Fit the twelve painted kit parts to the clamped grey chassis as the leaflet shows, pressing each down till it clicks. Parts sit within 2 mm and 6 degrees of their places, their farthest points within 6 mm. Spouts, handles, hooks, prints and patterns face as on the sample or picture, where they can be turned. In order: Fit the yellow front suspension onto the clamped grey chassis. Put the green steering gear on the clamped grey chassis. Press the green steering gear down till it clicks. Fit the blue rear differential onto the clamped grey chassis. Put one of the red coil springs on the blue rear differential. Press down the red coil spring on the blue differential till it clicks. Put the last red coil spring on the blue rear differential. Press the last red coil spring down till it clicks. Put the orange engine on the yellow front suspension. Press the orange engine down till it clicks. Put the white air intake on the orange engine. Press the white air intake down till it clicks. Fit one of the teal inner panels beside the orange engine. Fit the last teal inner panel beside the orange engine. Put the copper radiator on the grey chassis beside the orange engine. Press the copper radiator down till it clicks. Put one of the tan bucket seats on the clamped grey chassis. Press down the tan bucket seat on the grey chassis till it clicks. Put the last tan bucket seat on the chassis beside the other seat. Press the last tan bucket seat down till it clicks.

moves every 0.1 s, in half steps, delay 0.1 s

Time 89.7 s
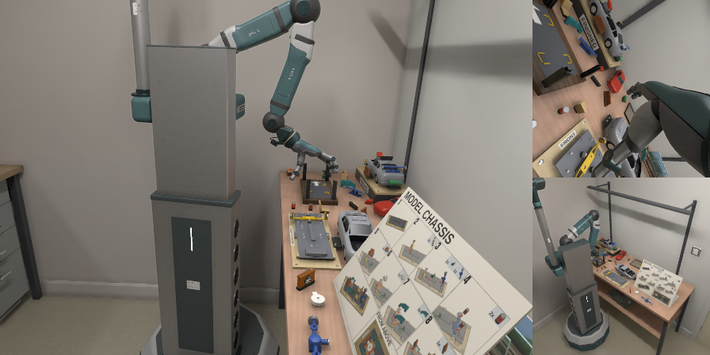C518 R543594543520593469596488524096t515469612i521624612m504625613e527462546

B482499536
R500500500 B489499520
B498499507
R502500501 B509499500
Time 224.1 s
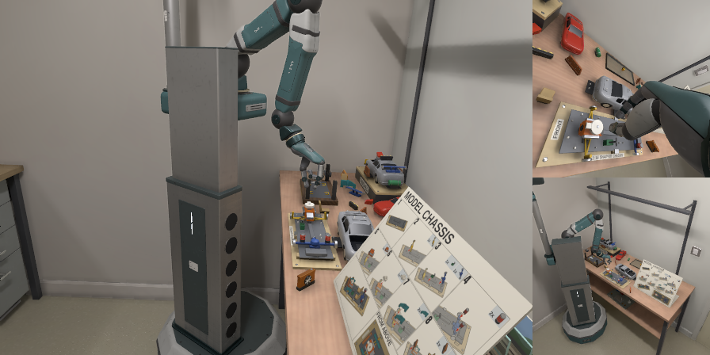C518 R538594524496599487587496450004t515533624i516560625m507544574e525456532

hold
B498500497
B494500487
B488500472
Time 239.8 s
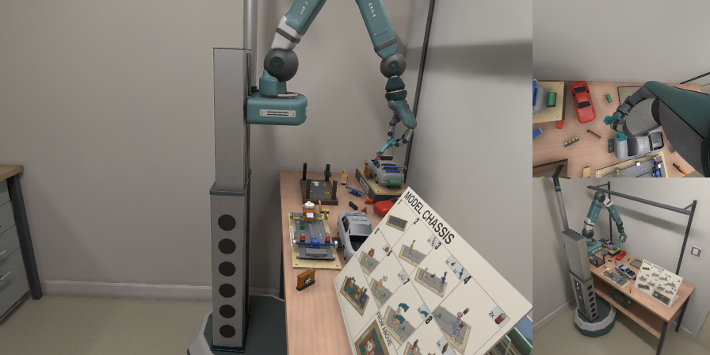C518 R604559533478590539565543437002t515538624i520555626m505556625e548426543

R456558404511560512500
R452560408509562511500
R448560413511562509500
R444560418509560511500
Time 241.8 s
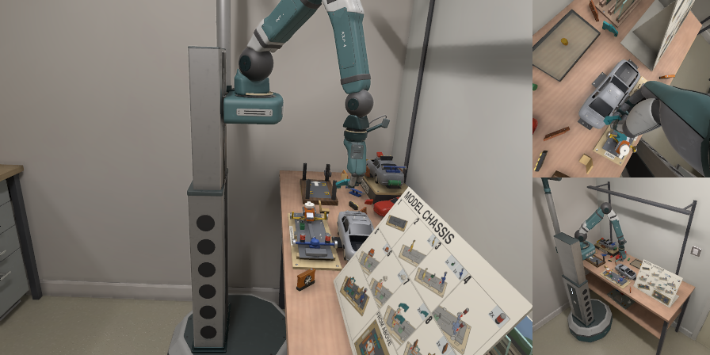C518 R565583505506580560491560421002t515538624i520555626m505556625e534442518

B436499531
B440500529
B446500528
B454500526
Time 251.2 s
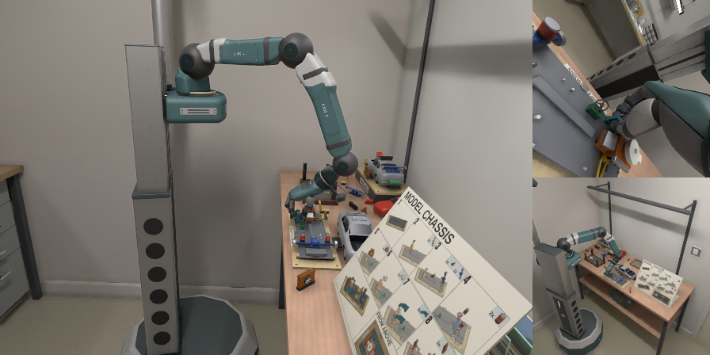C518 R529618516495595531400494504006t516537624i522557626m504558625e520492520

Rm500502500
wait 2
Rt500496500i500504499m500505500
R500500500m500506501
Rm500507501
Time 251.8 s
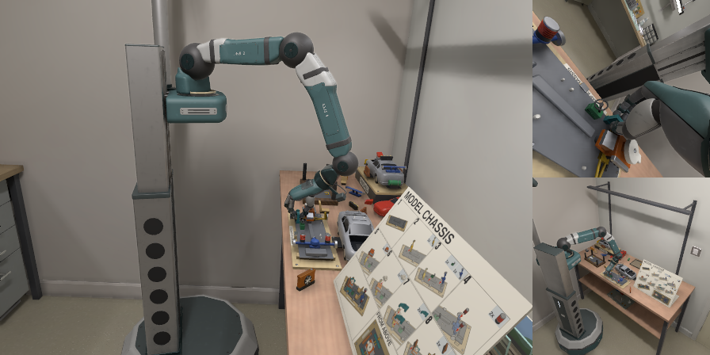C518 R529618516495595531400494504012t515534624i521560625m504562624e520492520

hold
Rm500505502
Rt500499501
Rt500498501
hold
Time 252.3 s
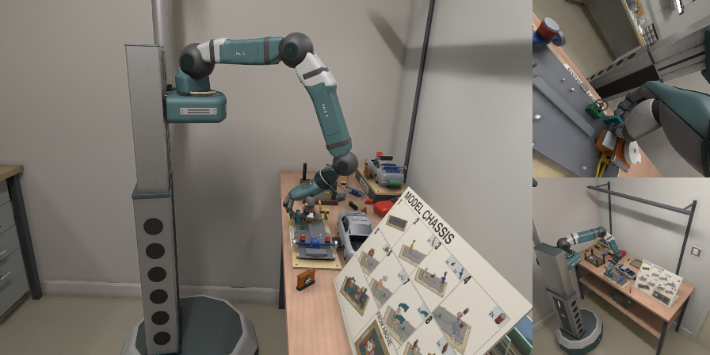C518 R529618516495595531400494504017t515532624i522563625m504567625e520492520

Rm500501500
R500492500m500500501
R500478500m500499500
R497458500t499499500m500497499
R496436502500500497500m500495499
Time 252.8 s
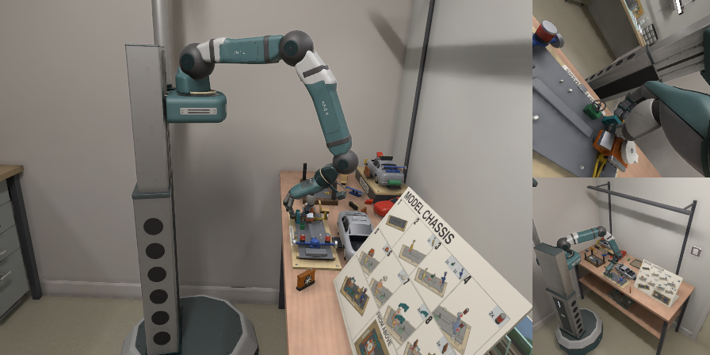C518 R528615516495595531400494504019t516531625i522563625m504567626e519487520

R492412503498500496500
R488394505498498493500t500501500
R483382507499498492500
R482378508498498493500
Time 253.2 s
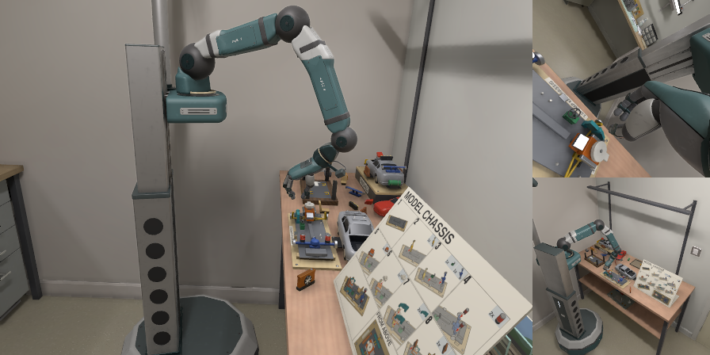C518 R527598517499595530400498504017t515530625i522563625m504563625e515471522

R483378507498498493500
R483378507498498493500
R483382507498498493500
R483384507498498493500
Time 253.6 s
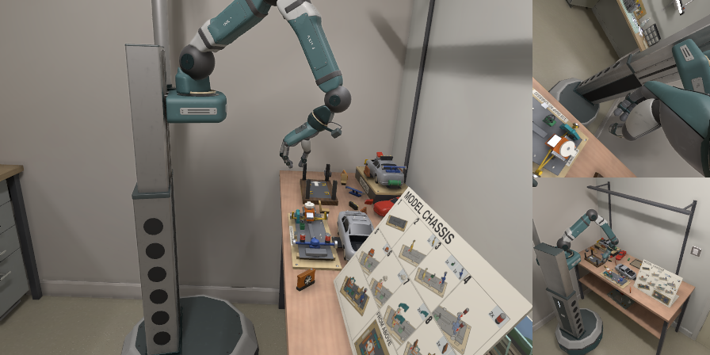C518 R523569519506596528400505503016t515531625i522563625m504562625e498442529

R485398505498498493500
R489422504
R495452503500500497500
R500480500
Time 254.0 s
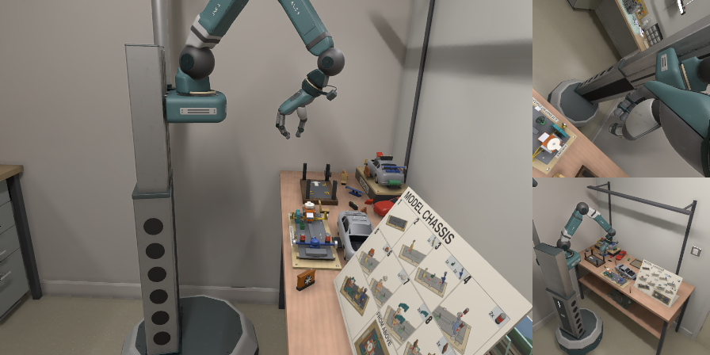C518 R520549520510596527401510502016t515531625i522563625m504562625e486431534

hold
hold
R500502500
hold
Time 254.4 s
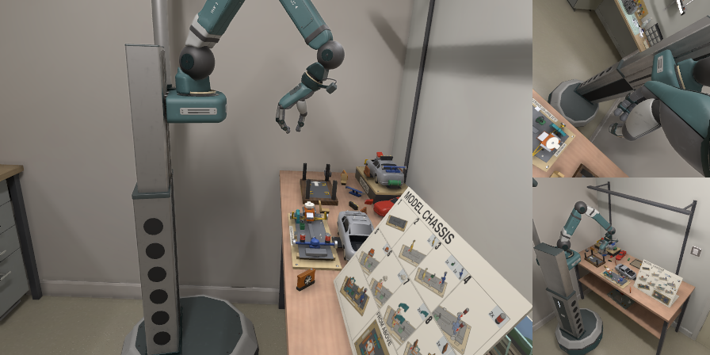C518 R520548520511596527401511502016t515531625i522563625m504562625e486431534

hold
B500500496
B500500489
B500500480
B500500473
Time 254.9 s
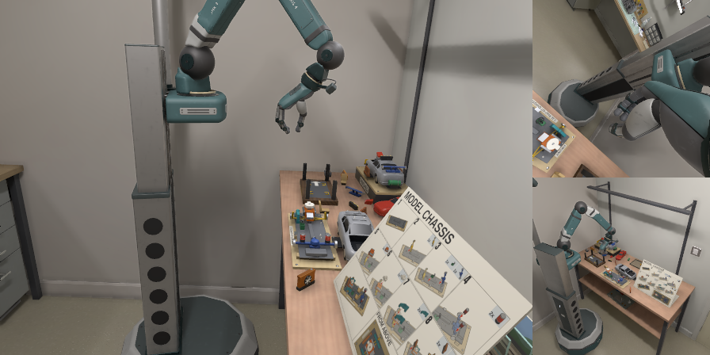C518 R520548519511596527401511503016t515531625i522563625m504562625e486431534

B500500465
R498500499 B500500458
B500500451
B500500445
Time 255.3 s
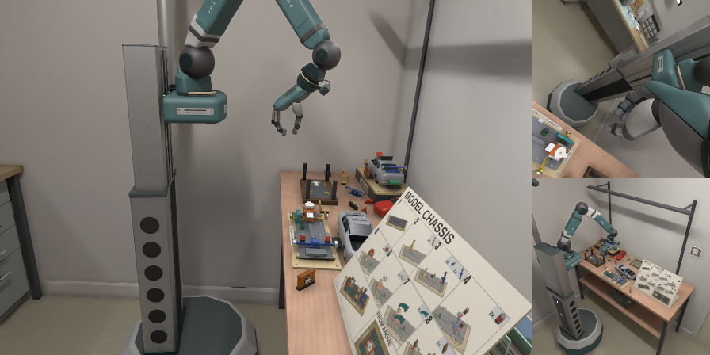C518 R516548508514596526402511515016t515531625i522563625m504562625e483431526

B500500439
B500500434
B500500430
B500500426
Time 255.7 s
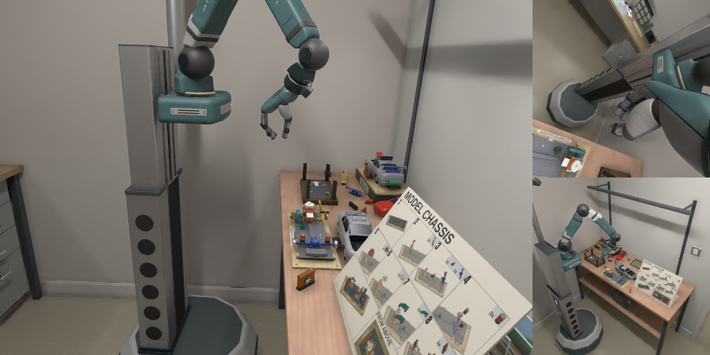C518 R506548492519596522406511533016t515531625i522563625m504562625e477431515

R498500499 B500500422
B500500419
B500500418
B500500416
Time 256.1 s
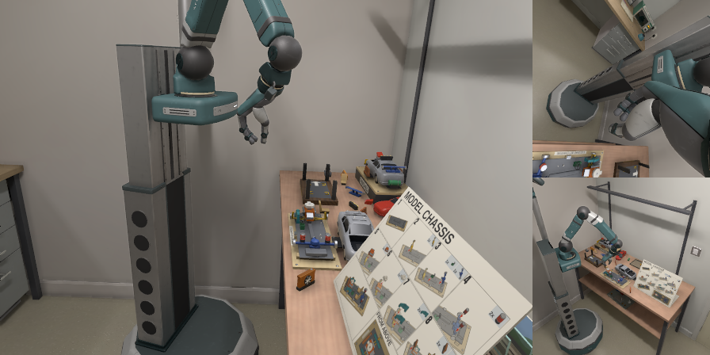C518 R492548477523596518415511551016t515531625i522563625m504562625e470431507

B500500415
B500500416
B500500417
B500500419
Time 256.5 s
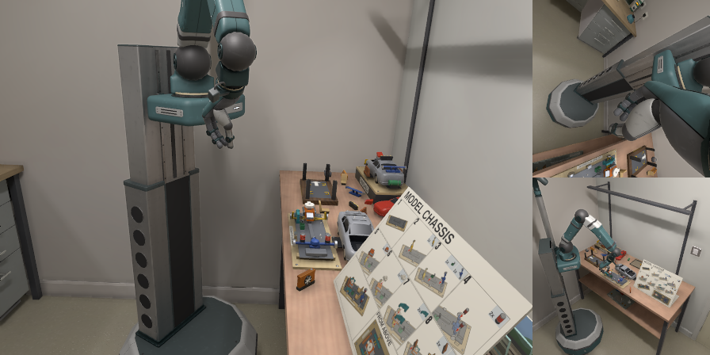C518 R472548463527596512430511571016t515531625i522563625m504562625e458431498

B500500422
B500500425
B500500429
B500500433
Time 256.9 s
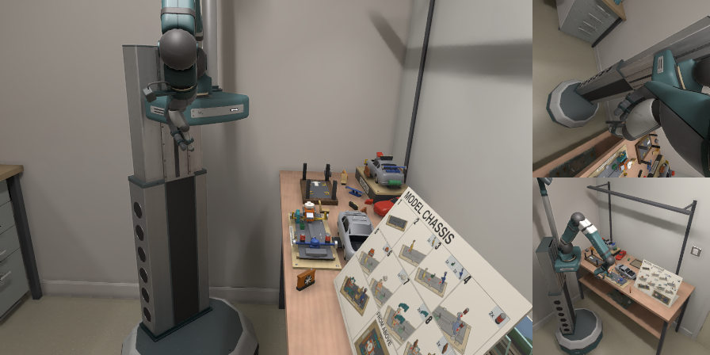C518 R450548455529596505449511585016t515531625i522563625m504562625e444431493

B500500439
B500500445
R503500500 B500500452
B500500458
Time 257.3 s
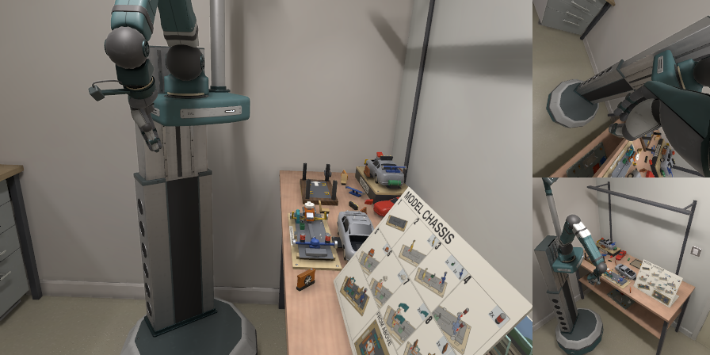C518 R432548453530596500466511593016t515531625i522563625m504562625e433431490

B500500466
B500500473
B500500481
B500500488
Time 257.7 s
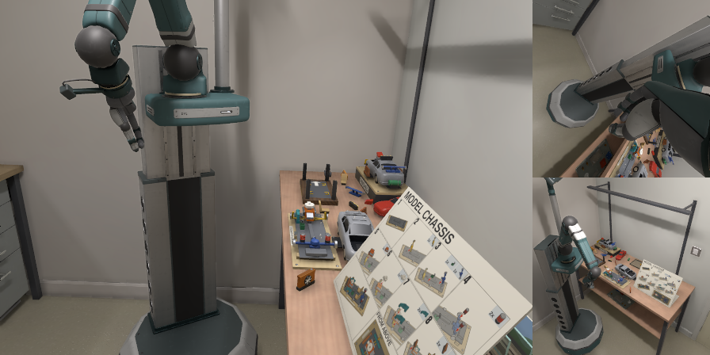C518 R422548453529596497476511596016t515531625i522563625m504562625e427431490

R503500500 B502500496
B508500500
B519500501
B531500500
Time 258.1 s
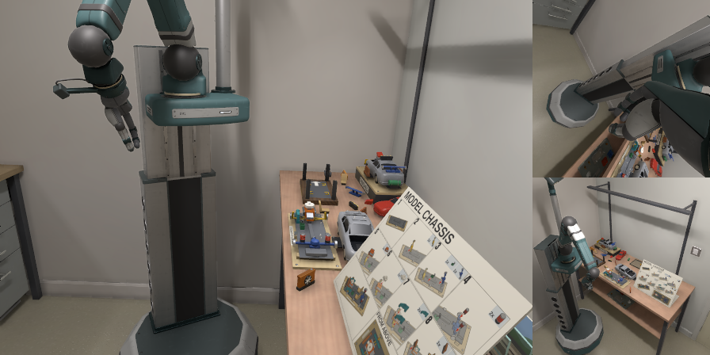C518 R421548452529596496478511597016t515531625i522563625m504562625e426431489

B542500500
B551500499
R501500498 B558500499
B563500499
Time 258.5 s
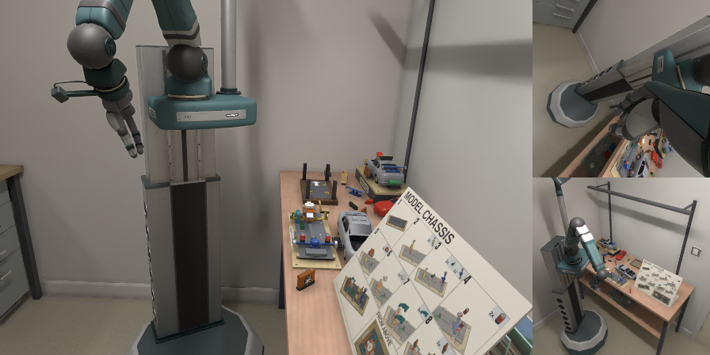C518 R428548437529596496478511597016t515531625i522563625m504562625e434431474

B565500499
B566500499
B564500499
B560500500
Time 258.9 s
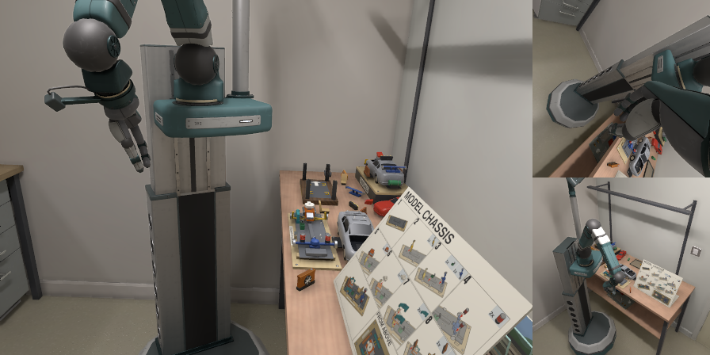C518 R440548412529596496478511597016t515531625i522563625m504562625e445431449

B552500500
B544500500
B534500499
B522500499
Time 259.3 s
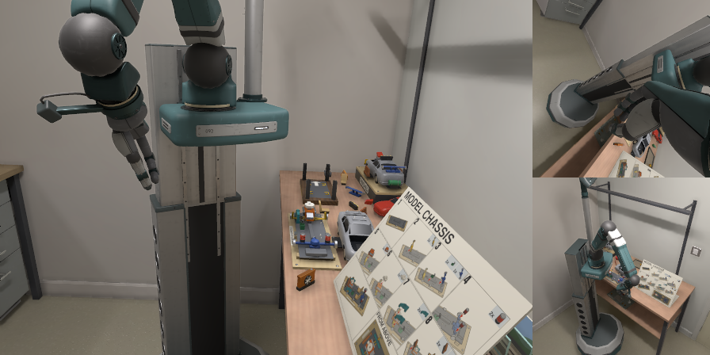C518 R450548391529596496478511597016t515531625i522563625m504562625e455431428

B510500500
B503500504
B503500511
B506500521
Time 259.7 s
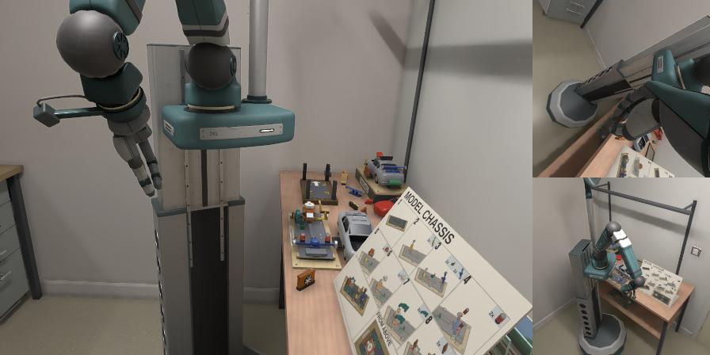C518 R453548386529596496478511597016t515531625i522563625m504562625e459431422

B509500531
B512501540
B515501548
R503500500 B518501555
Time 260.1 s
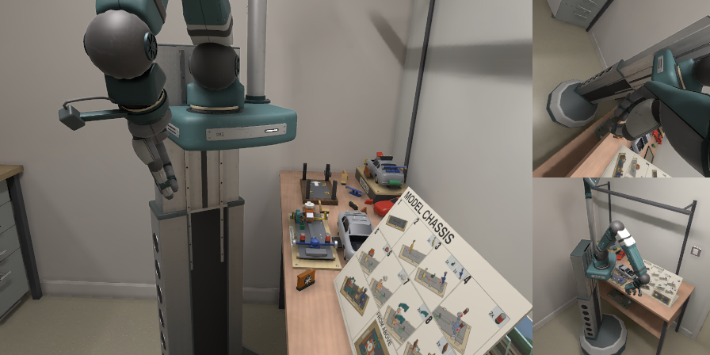C518 R462548382529596498470511595016t515531625i522563625m504562625e465431420

R504500498 B519501561
B521501568
R502500501500498500500 B523502572
B524502577
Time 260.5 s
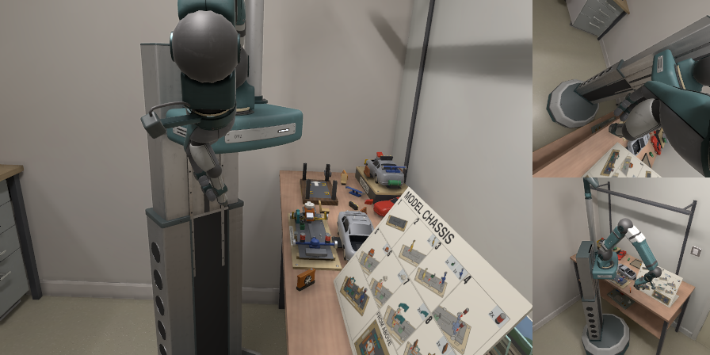C518 R485548377529596504453511588016t515531625i522563625m504562625e480431415

B525502579
B526502581
B526502582
B525502582
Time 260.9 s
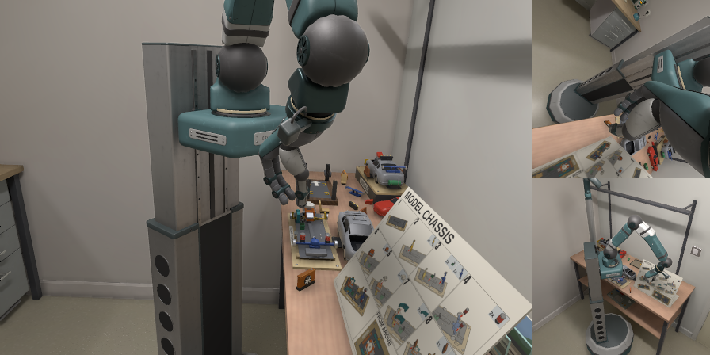C518 R519548377527596512431511572016t515531625i522563625m504562625e508431412

B525502580
R499498502500500500500 B525502578
B523502574
R500500500 B522502570
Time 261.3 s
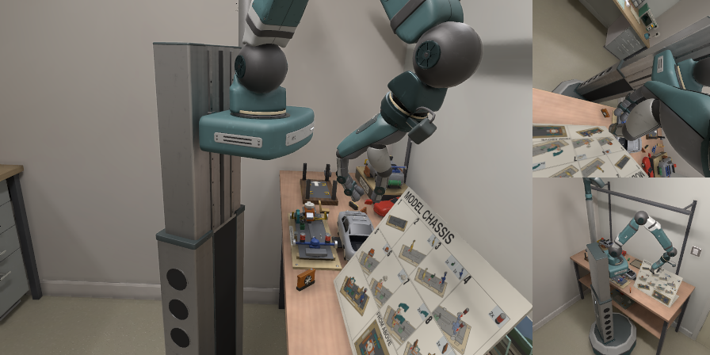C518 R545548384524596517418511556016t515531625i522563625m504562625e524431415

B520502564
B518502556
R498500499 B515501549
B513501542
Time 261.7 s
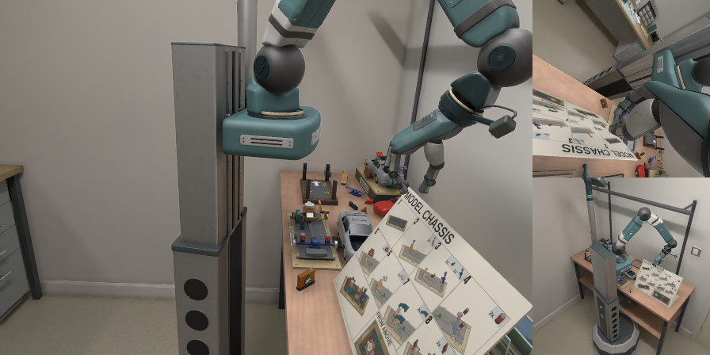C518 R569548396520596522408511537016t515531625i522563625m504562625e543431423

B511501534
B508501525
R498500499 B505501516
R497500497500502500500
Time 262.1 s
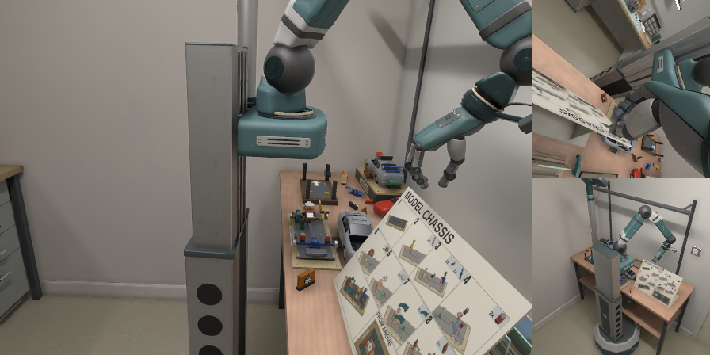C518 R578548403518596523405511529016t515531625i522563625m504562625e549431426

hold
hold
hold
hold
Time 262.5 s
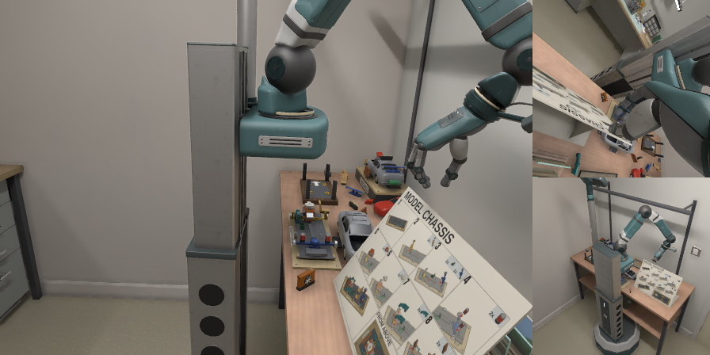C518 R579548403518596523405511528016t515531625i522563625m504562625e549431426

Rt500498500i499502501 B500500500
Rt500490502i499513503m500493494
Rt500475502i497528502m501482476
Rt500465499i495536498m502481459
Rt500467497i495529496m502491460
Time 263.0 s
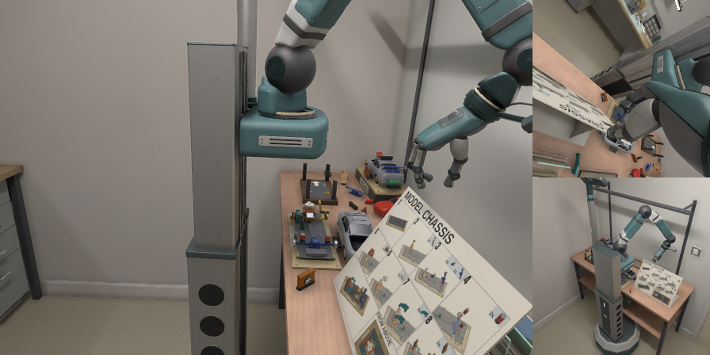C518 R579548403517596523405511528035t515515627i519583628m505548609e549431426

hold
Rm500501490
hold
Rm500500498
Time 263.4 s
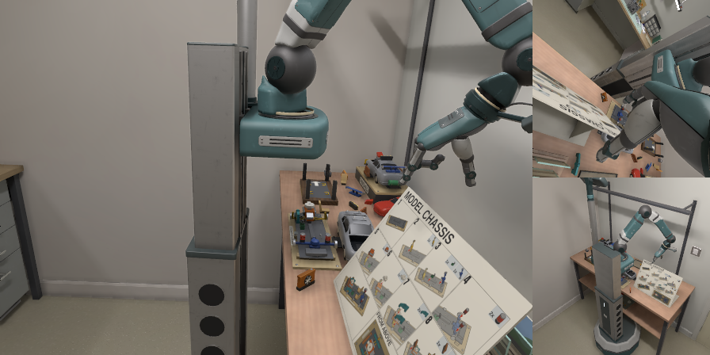C518 R579548403517596523405511528069t515489623i515604624m506544576e549431426

hold
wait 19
R519508484502498501500t500510501i500491501
R540518469504496501500i500488501
R562532453507492501500t500509501
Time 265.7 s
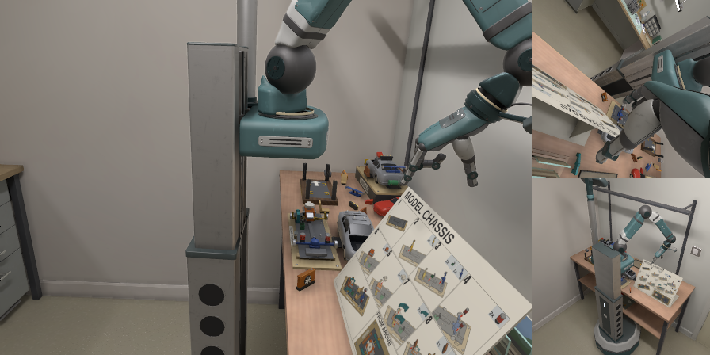C518 R581549401517595524404510528062t515493624i515598626m506544574e553434423

R574546448508490499500i500498499
R578566459508486499500t500514501i500496501m500500499
R576582479507484498500t500502500i500501500m499500500
R563592512504482498500t500511500i500489500m500500499
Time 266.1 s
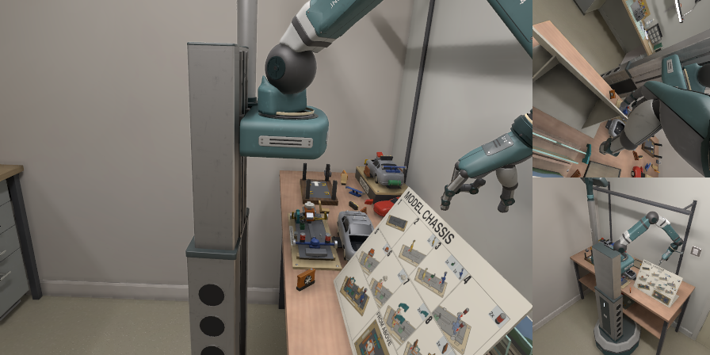C518 R595558393514594531403508521051t515502625i515592626m506544574e564447416

R546596545501480496500t501518500i501479499m500500497
R528592569498480496500t500497500i500503499m500500501
R516586580495482496500
R509582584494482498500m500500502
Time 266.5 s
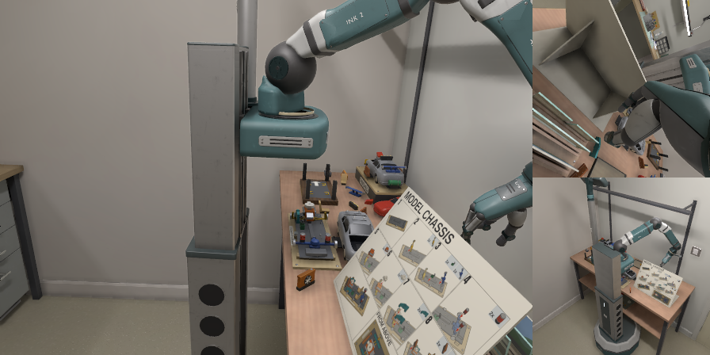C518 R605580403510593535401509506037t515511625i516583626m506544573e579463419

R505578589494482498500
R504576590494484498500
R505576589493484499500
R507578583493484499500
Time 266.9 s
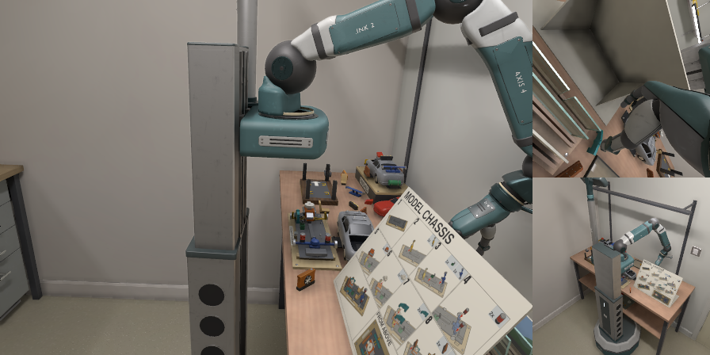C518 R607595420507595532401510494050t515503625i515591625m506544574e585468427

R510576574494484498500
R508566555497488497500
R508550533497492497500
R504528514
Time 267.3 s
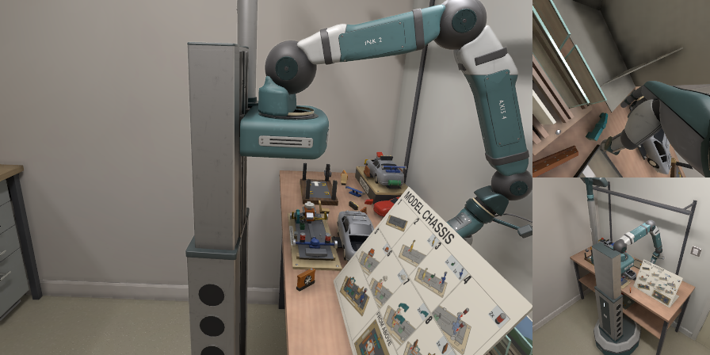C518 R608612436505596528402510482050t515502625i515591625m506544574e593479439

hold
hold
hold
hold
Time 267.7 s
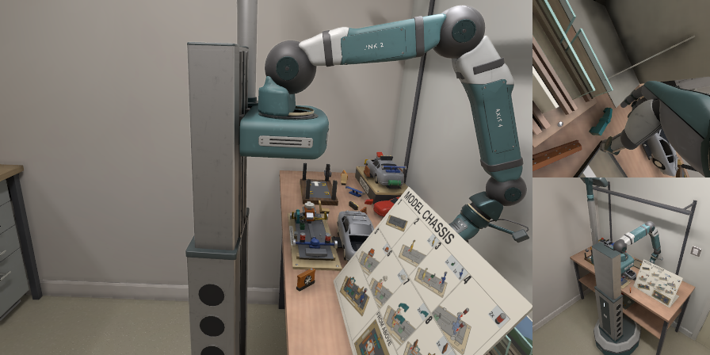C518 R609615438505596528402511481050t515502625i515591625m506544574e594482440

hold
hold
R498524499503498503500
R498546496506494502500
R497550497
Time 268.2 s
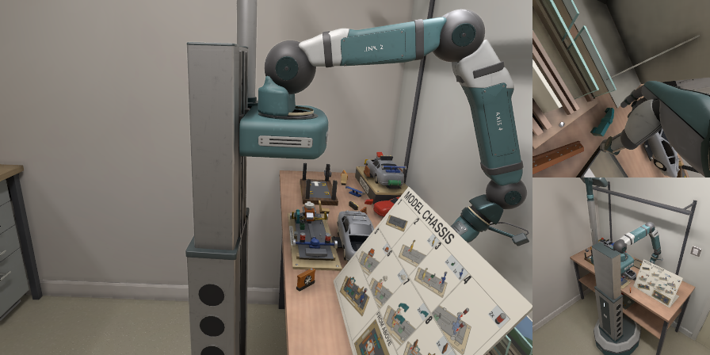C518 R609618438504596529403510480050t515502625i515591625m506544574e594484440

R498540499
R499522502
R500508500
hold
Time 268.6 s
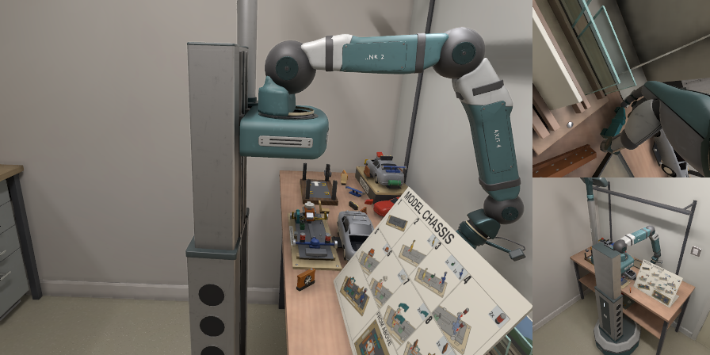C518 R609625438503595530403510479050t515502625i515591625m506544574e596492439

hold
R500498500
hold
Rt500503500i500495500
hold
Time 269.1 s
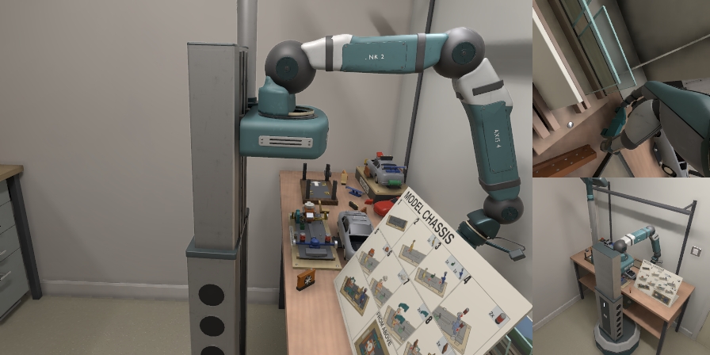C518 R609625438503595530403510479050t515502625i515591625m506544574e596492439

Rt500503500i500495500
Rt500503500i500495500
Rt500503500i500495500
Rt500499500i500499500
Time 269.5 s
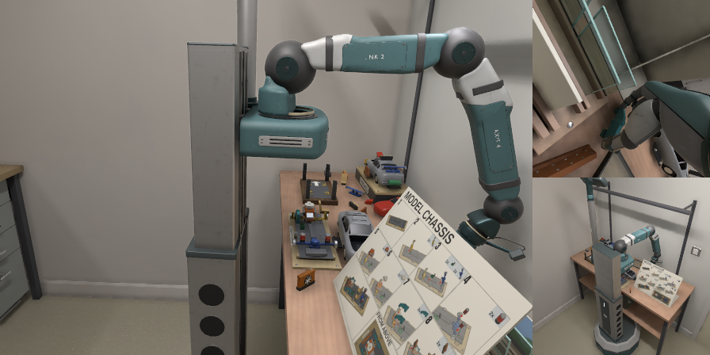C518 R609625438503595530403510479044t515505625i515585625m506544574e596492439

Rt500503500i500496500m500500499
Rt500508500i500492500m500500497
Rt501513500i501488500
Rm500500497
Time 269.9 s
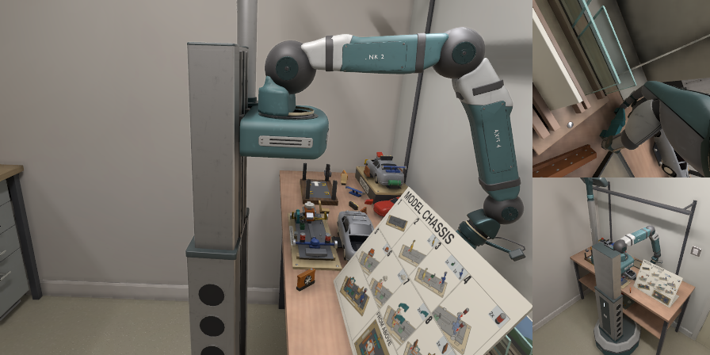C518 R609625438503595530403510479042t515506625i515583625m506544572e596492439

Rt501513499i501488499m500500497
Rm500500497
Rm500500497
R500498500t500512500m500500497
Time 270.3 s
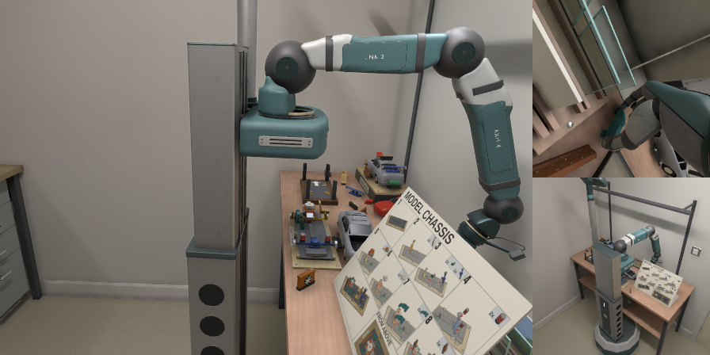C518 R609625438503595530403510479041t515507624i515583625m506544568e596492439

R500486506501496498500
R500472513503490497500m500500497
R498462530508478494500
R498460546513466491500m500500497
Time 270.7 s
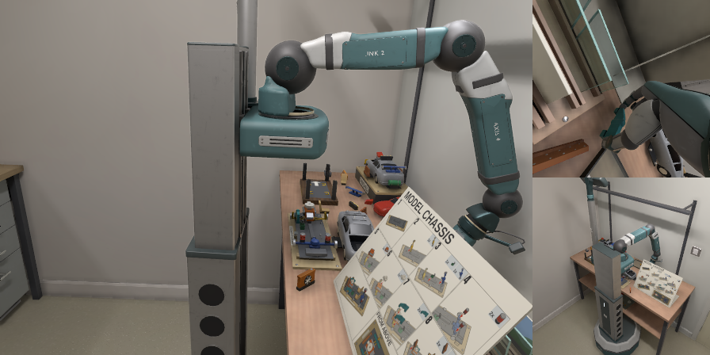C518 R609621440503595532404512474042t515507624i515583625m506544565e595488440

R497466561517454486500
R497474571520446486500m500501498
R497480574522442487500
R499482571522442487500
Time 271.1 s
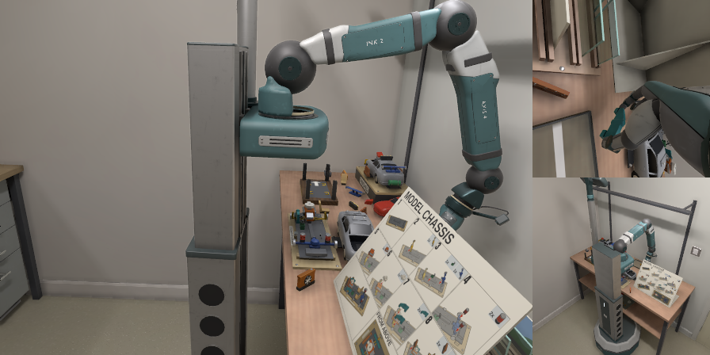C518 R608614454498589545421527445042t515507624i515583625m506544563e594478450

R499484571522442487500
R498486570520442489500
R497486571520440489500
R497486571518440489500
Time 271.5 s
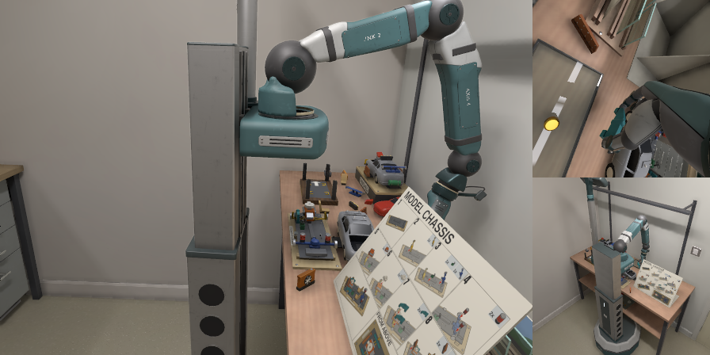C518 R607611471484582554454542422042t515507624i515583625m506545562e593473462

R495486573518440489500
R494486571516440490500
R489486570516440490500
R487486570516440490500
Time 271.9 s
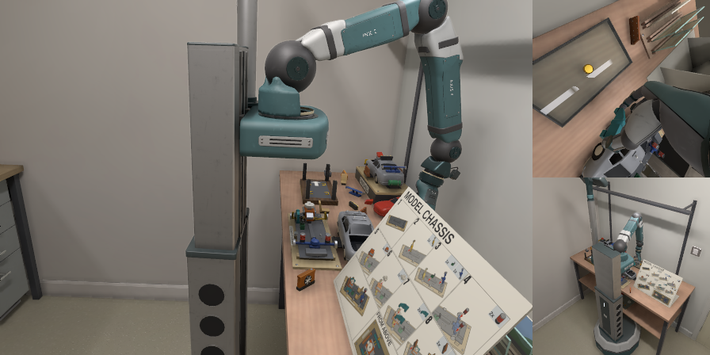C518 R604607490463577552500556417042t515507624i515583625m506545562e588468477

R482486569515440492500
R481484571515440492500
R478484571515438492500
R474482567512438492500
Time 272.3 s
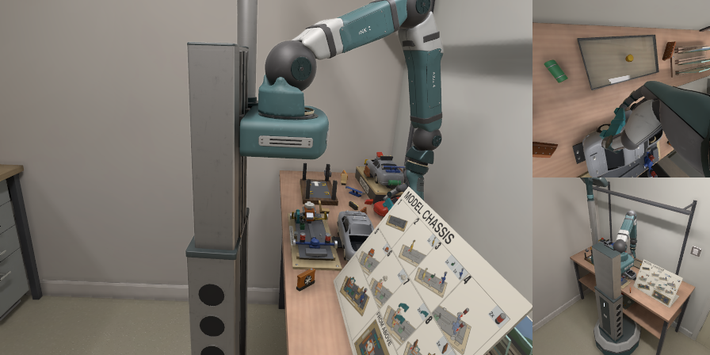C518 R599604505446574539539563433042t515507624i515583625m506545562e582464488

R469480566512440492500
R465476565513440491500
R459474563513440488500
R455472559513440488500
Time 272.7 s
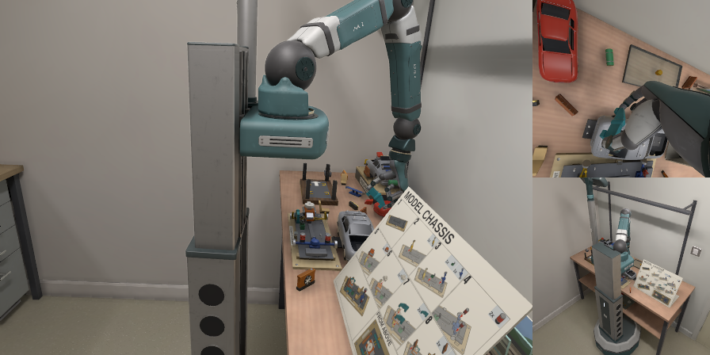C518 R591600517438575522565565460042t515507624i515583625m506545562e576460495

R449468553513440485500
R444466549514440483500
R441466544514442483500
R438466541513442482500
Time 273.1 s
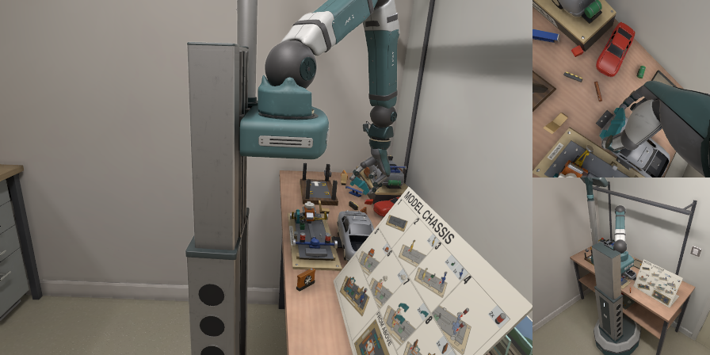C518 R580594528442581502581558500042t515507624i515583625m506545562e565453502

R438466539513442482500
R436468534513442482500
R436470532513444482500
R438472529511446481500
